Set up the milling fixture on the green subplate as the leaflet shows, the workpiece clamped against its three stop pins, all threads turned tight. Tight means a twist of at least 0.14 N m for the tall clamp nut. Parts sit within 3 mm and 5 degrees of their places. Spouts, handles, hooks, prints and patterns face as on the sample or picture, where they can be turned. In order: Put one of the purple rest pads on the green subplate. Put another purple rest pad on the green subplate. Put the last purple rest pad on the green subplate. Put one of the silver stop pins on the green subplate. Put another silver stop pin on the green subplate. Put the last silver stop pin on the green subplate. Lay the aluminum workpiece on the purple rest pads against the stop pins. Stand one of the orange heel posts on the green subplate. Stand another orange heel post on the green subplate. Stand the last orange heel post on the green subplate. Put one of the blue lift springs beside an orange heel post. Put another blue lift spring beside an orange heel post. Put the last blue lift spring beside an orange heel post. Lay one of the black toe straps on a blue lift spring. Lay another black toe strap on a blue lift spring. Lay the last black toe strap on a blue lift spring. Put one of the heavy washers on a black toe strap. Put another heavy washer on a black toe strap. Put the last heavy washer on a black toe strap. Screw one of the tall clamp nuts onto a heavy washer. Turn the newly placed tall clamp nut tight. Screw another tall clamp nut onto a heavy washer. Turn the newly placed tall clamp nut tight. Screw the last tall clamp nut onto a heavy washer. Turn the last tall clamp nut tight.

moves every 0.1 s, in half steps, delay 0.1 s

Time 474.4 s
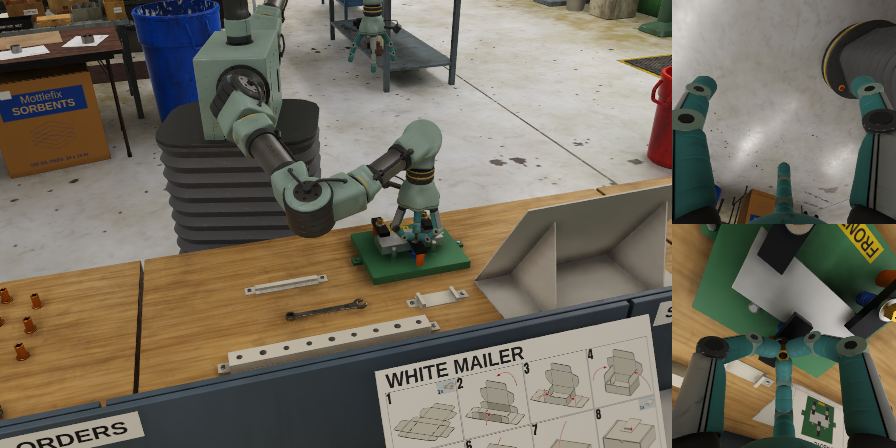C531 R541672528500600500593500536008t500487632i510505632m489506633e484629490 L527632739500600500499500400142t500582647i571459647m429459647e459559753

Rt500501500i500499500m501500500
Rt500499500i501501500m499501500
Rt500497499i502501499m498501499
Rt500496499i503502499m497502499
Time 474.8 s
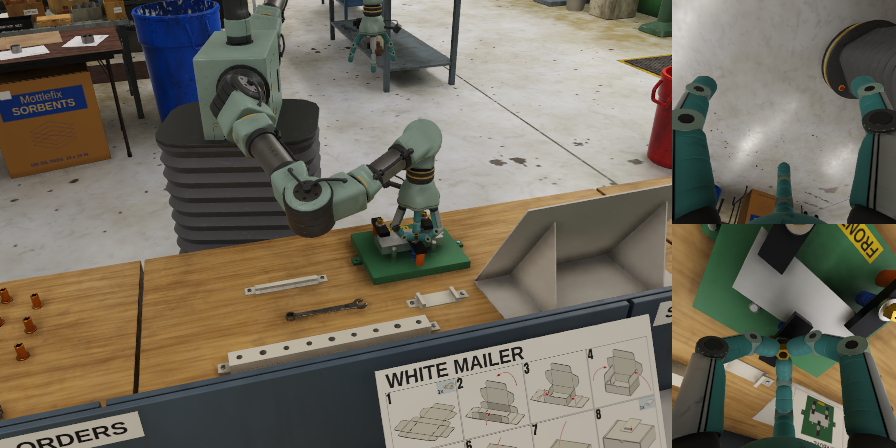C531 R541672528500600500593500537011t500486633i512506633m488507634e484629490 L527632739500600500499500400142t500582647i571459647m429459647e459559753

Rt500495499i505503499m495503499
Rt500497500i504503500
hold
hold
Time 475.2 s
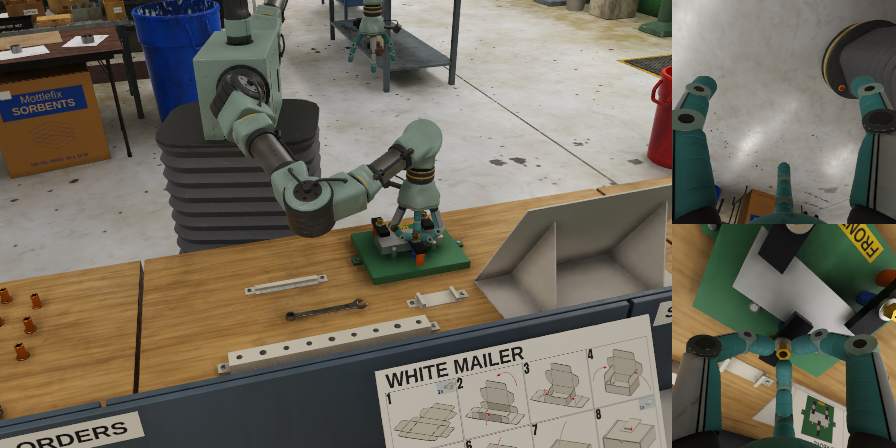C531 R541672528500600500593500537021t500481632i516508632m484509632e484629490 L527632739500600500499500400142t500582647i571459647m429459647e459559753

hold
R497498500500484500500
R497498500500456500500
R498496499500420500500
R500496500501392498500
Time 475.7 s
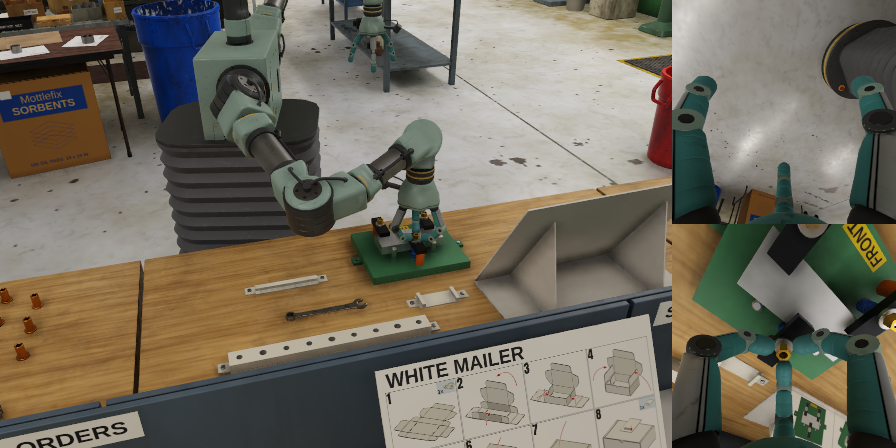C531 R541672528500600500590500544022t500481632i517509632m483510632e484628490 L527632739500600500499500400142t500582647i571459647m429459647e459559753

R498496499501376498500
R497498500501368498500
R497498500500366500500
R497498500500366500500
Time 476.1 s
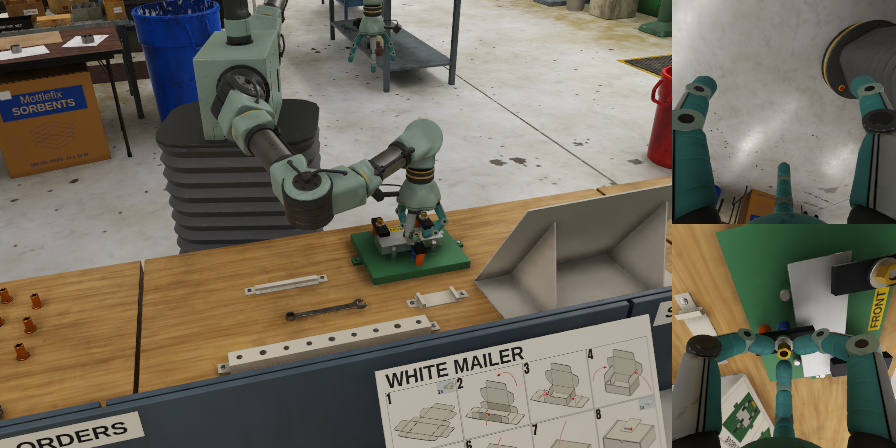C531 R541672528500600500534500594022t500481632i517509632m483510632e484624488 L527632739500600500499500400142t500582647i571459647m429459647e459559753

R497498500500366500500
R498498499502366501500
R497498500502366501500
R498496499501366498500
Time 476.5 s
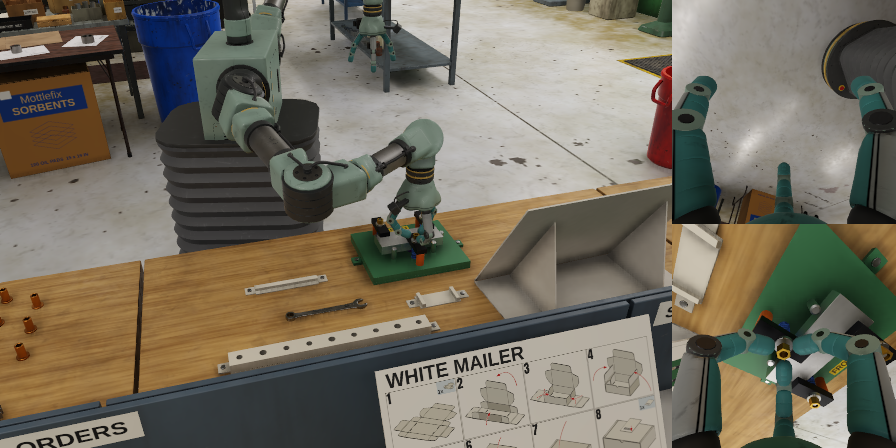C531 R541672528500600500458500591022t500481632i517509632m483510632e484619487 L527632739500600500499500400142t500582647i571459647m429459647e459559753

R497496500501366498500
R497498500501366498500
R497498500500366500500
R498498499500366500500
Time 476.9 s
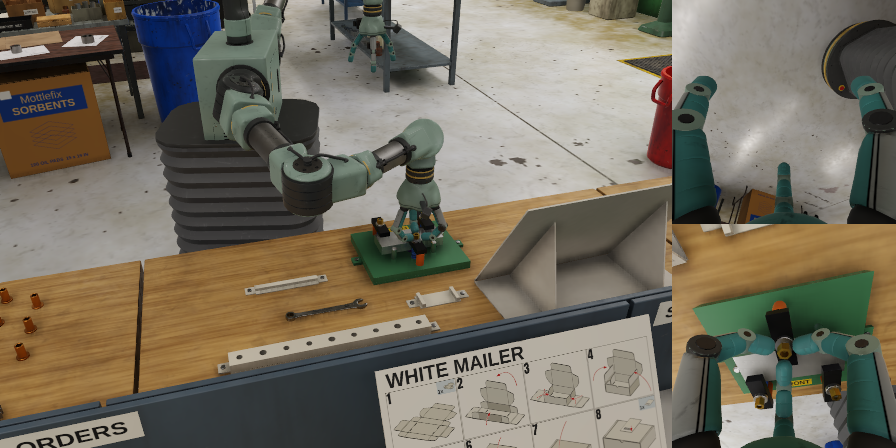C531 R541672528500600500407500536022t500481632i517509632m483510632e484616487 L527632739500600500499500400142t500582647i571459647m429459647e459559753

R498498499500364500500
R498498499502364501500
R498498499500364500500
R498496499501366498500
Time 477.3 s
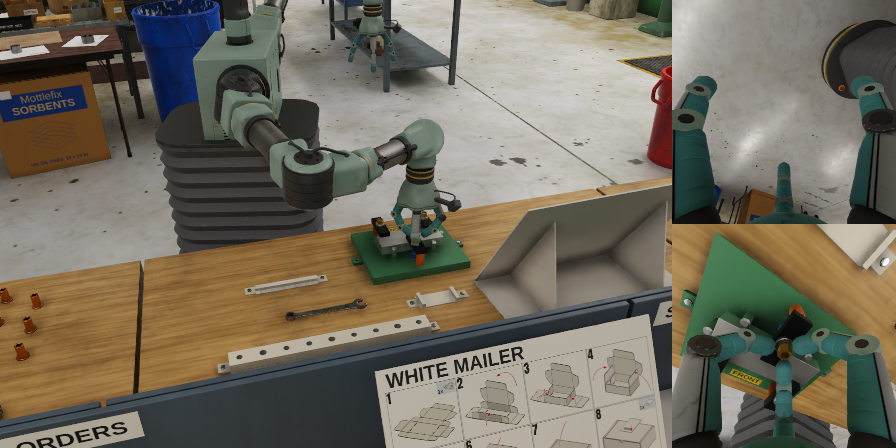C531 R541672528500600500409500459022t500481632i517509632m483510632e484613487 L527632739500600500499500400142t500582647i571459647m429459647e459559753

R497496500501366498500
R497496500502366501500
R497498500502366501500
R498498499500366500500
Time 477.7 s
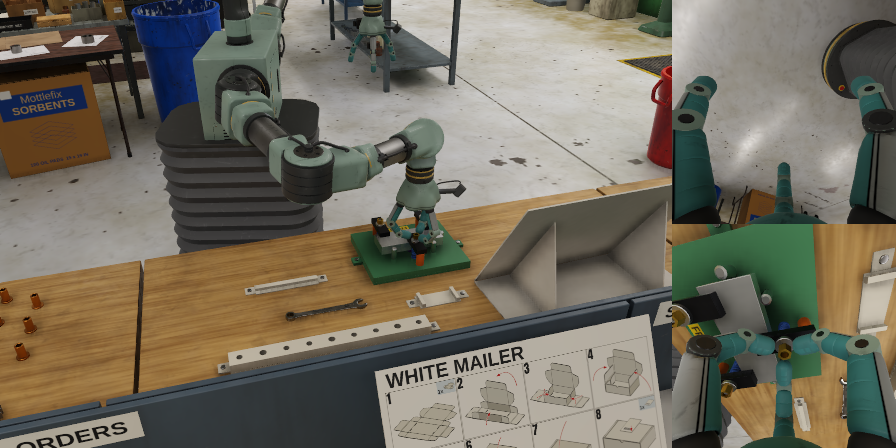C531 R541672528500600500464500407022t500481632i517509632m483510632e484610486 L527632739500600500499500400142t500582647i571459647m429459647e459559753

R498498499501366498500
R498498499501364498500
R498498499500372500500
R497498500500384500500
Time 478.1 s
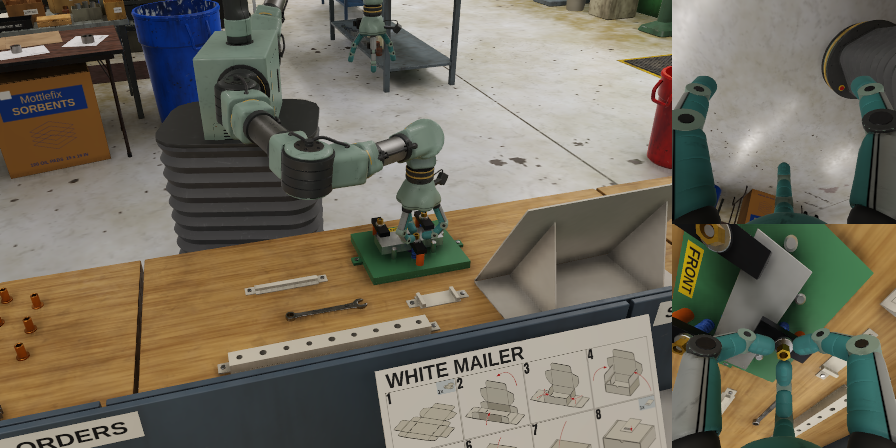C531 R541672528500600500531500405022t500481632i517509632m483510632e485607486 L527632739500600500499500400142t500582647i571459647m429459647e459559753

R498498499500414500500
R497498500500448500500
hold
hold
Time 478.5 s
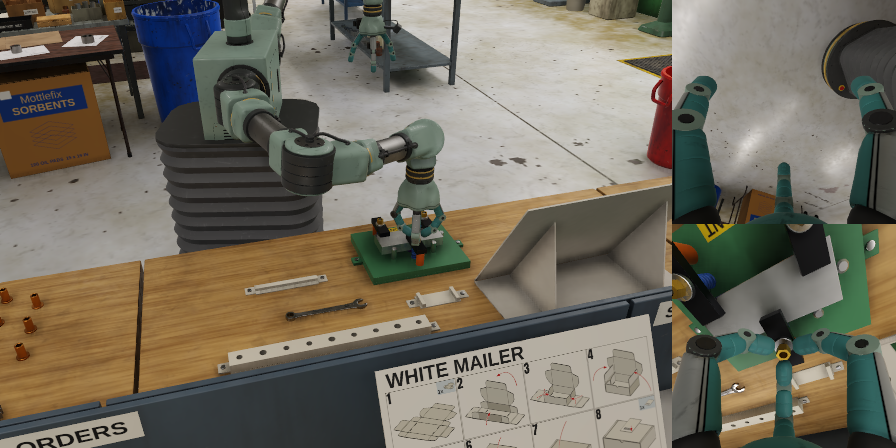C531 R541672528500600500578500437022t500481632i517509632m483510632e485606486 L527632739500600500499500400142t500582647i571459647m429459647e459559753

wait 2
R500498500t500505500i496498500m504498500
hold
Rt500505500i496498500m504498500
Rt500504500i496498500m504497500
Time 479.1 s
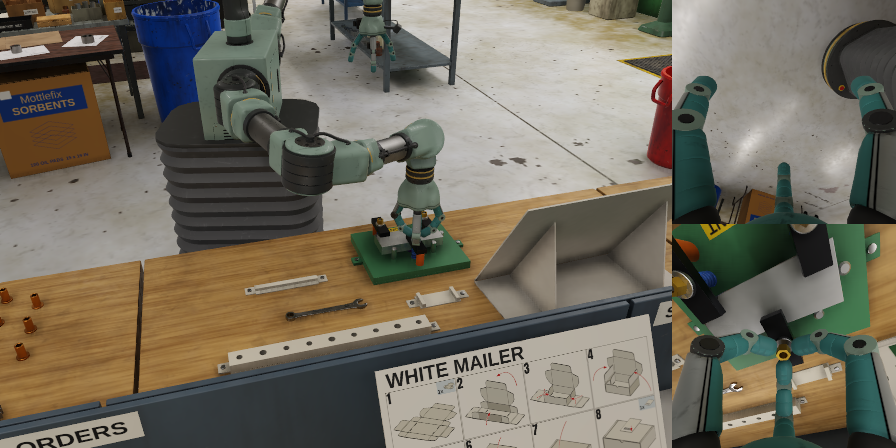C531 R541672528500600500578500438017t500484632i514508632m486509632e485606486 L527632739500600500499500400142t500582647i571459647m429459647e459559753

Rt500499500i496498500m504497500
R498498499500506500500t500498500i496498500m504497500
R498498499500532500500i496498500m499500500
R497500500500564500500t500503499i497499498m503498498
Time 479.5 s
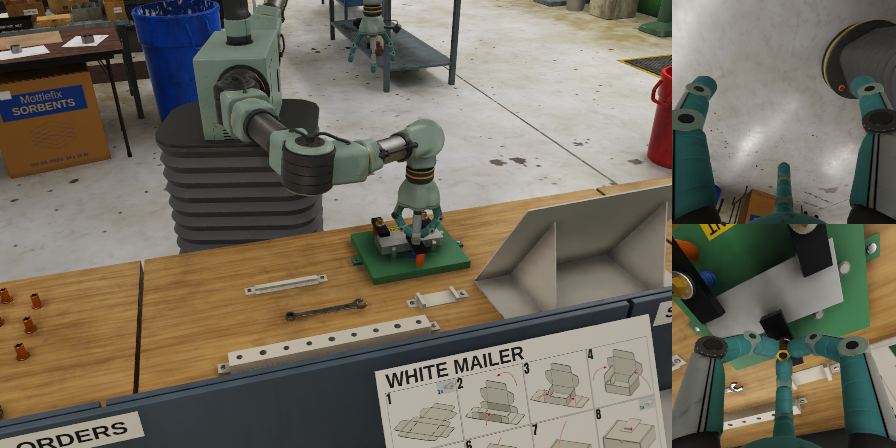C531 R542672528500600500578500437011t500485632i511506633m489507633e485606486 L527632739500600500499500400142t500582647i571459647m429459647e459559753

R497500500500598500500t500506497i494497495m506497495
R496500499500618500500t500505498i496498496m506497496
R497498500500630500500i495498496m506496496
R497498500500636500500t500504498i494497496m507495495
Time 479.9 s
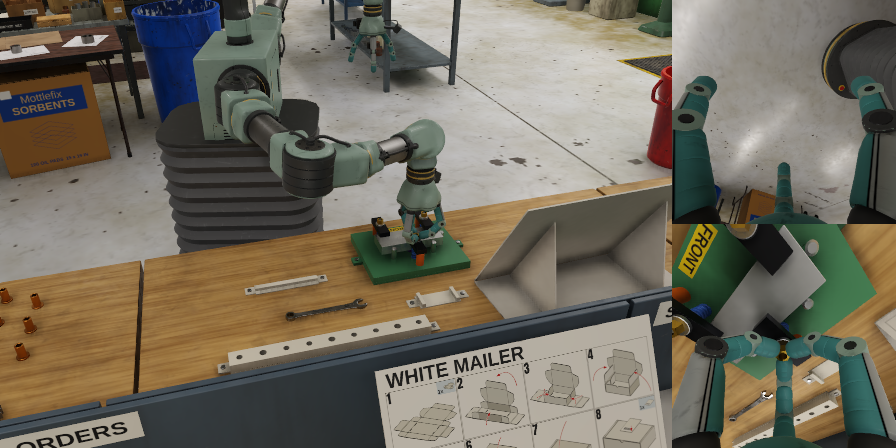C531 R542672528500600500541500409009t500487632i510505632m489507632e485607486 L527632739500600500499500400142t500582647i571459647m429459647e459559753

R497498500500638500500i493497495m508495495
R497496500498638499500t500505497i492496494m508494494
R497496500498638499500m509494494
R499496502498636499500m509495494
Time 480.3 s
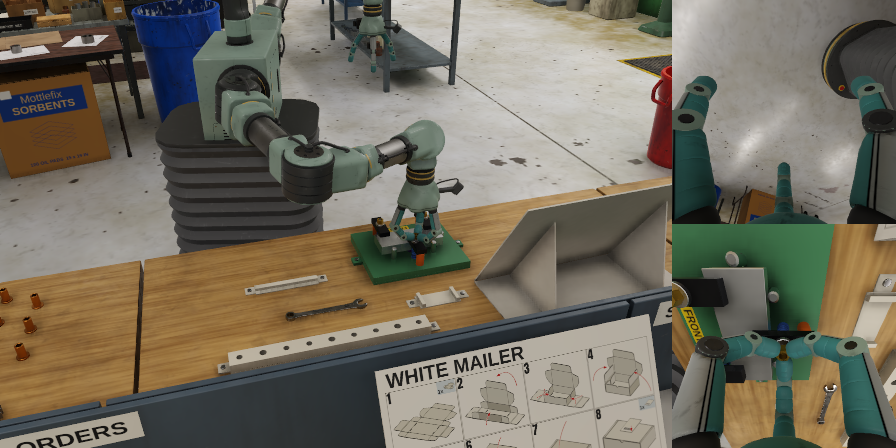C531 R541672528500600500464500407009t500487632i510505632m489507632e484610486 L527632739500600500499500400142t500582647i571459647m429459647e459559753

R499496502500636500500t500505497
R499496502500636500500
R499496502500638500500
R499496502498638499500
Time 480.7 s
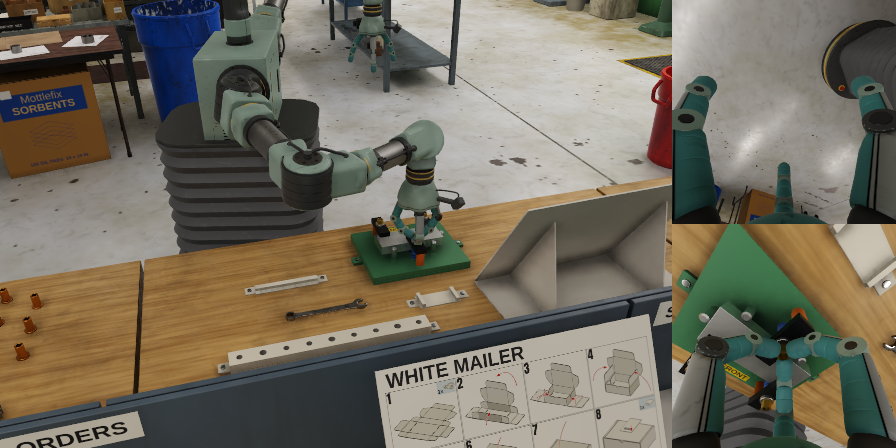C531 R541672528500600500408500460009t500487632i510506632m489507632e484613486 L527632739500600500499500400142t500582647i571459647m429459647e459559753

R499496502497638500500
R499496502497638500500
R502496501500638500500
R500496500500638500500
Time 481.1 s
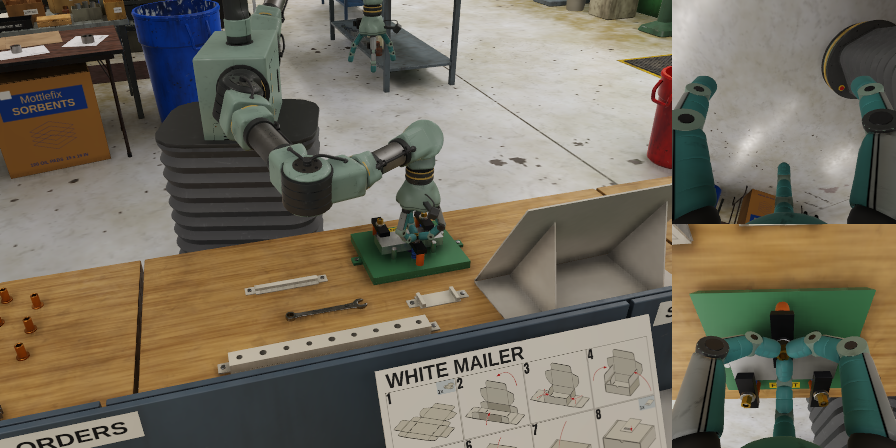C531 R541672528500600500407500538009t500487632i510506632m489507632e484616487 L527632739500600500499500400142t500582647i571459647m429459647e459559753

R500496500498636499500
R500496500498636499500
R500496500498638499500
R500496500500638500500
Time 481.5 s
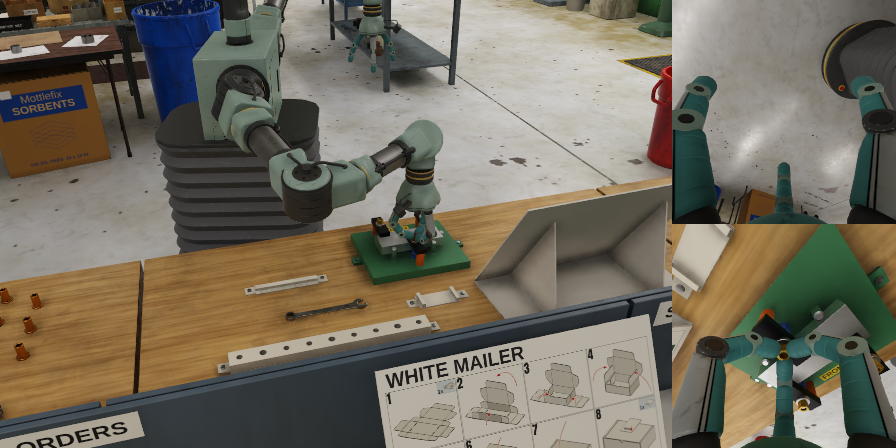C531 R541672528500600500462500592009t500487632i510506632m490507632e484620487 L527632739500600500499500400142t500582647i571459647m429459647e459559753

R500496500500638500500
R500496500500638500500
R500496500500638500500
R500496500499634502500
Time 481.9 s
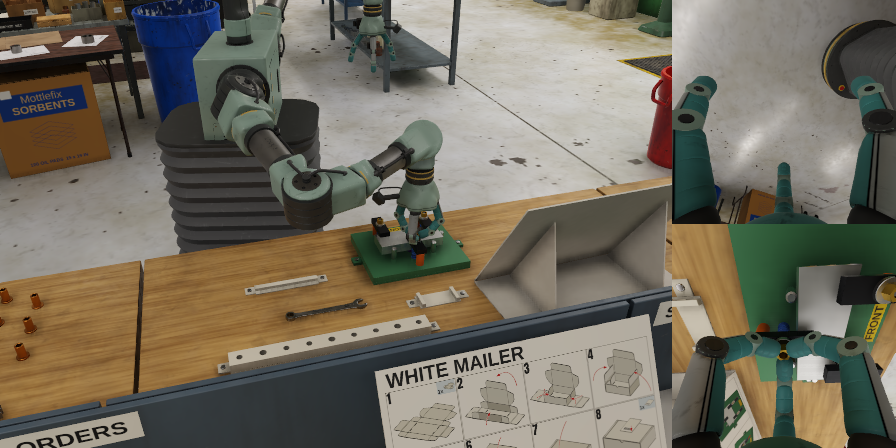C531 R541672528500600500540500592009t500487632i510506632m490507632e484624488 L527632739500600500499500400142t500582647i571459647m429459647e459559753

R498496499499624502500
R498496499499606502500
R498496499498570499500
R498496499500536500500i492498496m508497495
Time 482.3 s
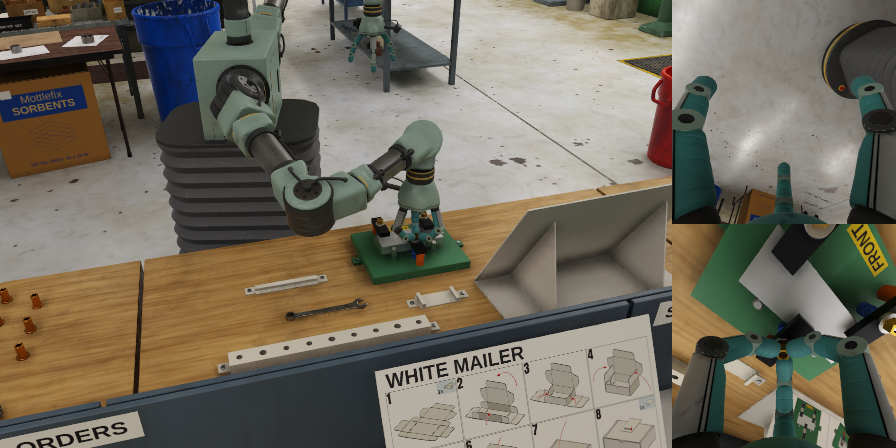C531 R541672528500600500591500542009t500487632i510505632m490507632e484629490 L527632739500600500499500400142t500582647i571459647m429459647e459559753

Rt500504497i493499496m507497495
R498496499500502500500i494499497m506497496
hold
hold
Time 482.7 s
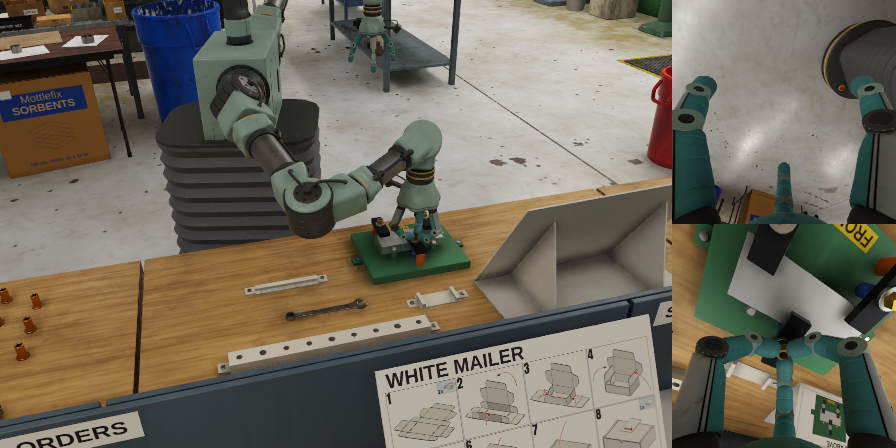C531 R541672528500600500596500527009t500487632i510506632m490507632e484630490 L527632739500600500499500400142t500582647i571459647m429459647e459559753

Rt500502499i497499498m503499498
Rt500501500i499500500m501500500
Rt500498500i501501500m499501500
Rt500497500i502502500m498501500
Rt500496499i503502499m496502499
Rt500496500i503502500
Rt500498500i504502500m496502500
